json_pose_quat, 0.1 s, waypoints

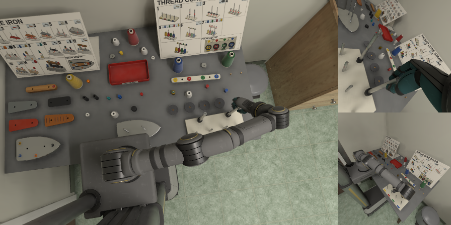R 218 -489 172, 0 0 -100, 85 53 0, 9, tips 13 28 105, 18 50 106, 4 49 105. Base. Camera 60 -174 1095, 19 -3 -98, -15 -99 0
{"arm": {"position": [0.218, -0.489, 0.172], "rotation": [0.000, -0.486, -0.874, 0.000], "gripper": 0.009, "thumb": [0.013, 0.028, 0.105], "index": [0.018, 0.050, 0.106], "middle": [0.004, 0.049, 0.105]}, "base": [0.000, 0.000, 0.000]}

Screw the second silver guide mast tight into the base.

{"arm": {"position": [0.219, -0.490, 0.173], "rotation": [-0.001, -0.654, -0.756, -0.001], "gripper": 0.000, "thumb": [0.014, 0.037, 0.102], "index": [0.018, 0.043, 0.104], "middle": [0.004, 0.048, 0.105]}}
